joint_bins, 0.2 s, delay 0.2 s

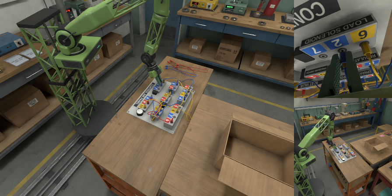R joints -6 60 135 25 -45 10, 721 0 43, 47 -25 -84, 45 89 -1, 13. Torso joints 816. Base. Camera 768 -946 883, -12 67 -73, 99 17 0

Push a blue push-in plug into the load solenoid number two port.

128 130 127 127 126 129 1 128 128 128 128
